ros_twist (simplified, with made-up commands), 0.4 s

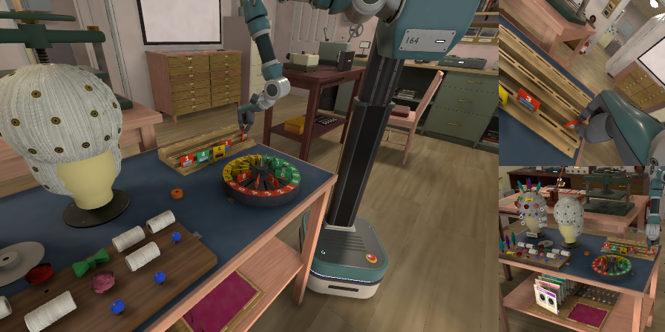R 53 -519 62, -5 -10 -99, -51 -85 11, 0, tips 15 39 124, 17 52 125, 6 44 72, -10 40 64, -21 39 58. Base. Camera 943 -396 414, -86 -9 -50, -13 99 4

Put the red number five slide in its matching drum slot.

twist: {linear: {x: 0.150, y: 0.029, z: 0.107}, angular: {x: -0.01, y: -0.05, z: -0.02}}
gripper: {position: 0.000}
thumb: {thumb_x: 0.000, thumb_y: 0.000, thumb_z: 0.000}
index: {index_x: 0.000, index_y: 0.000, index_z: 0.000}
middle: {middle_x: 0.000, middle_y: 0.000, middle_z: -0.007}
ring: {ring_x: 0.000, ring_y: 0.000, ring_z: -0.008}
little: {little_x: 0.001, little_y: 0.002, little_z: -0.006}
cmd_vel: {linear: {x: 0.000, y: 0.000}, angular: {z: 0.000}}
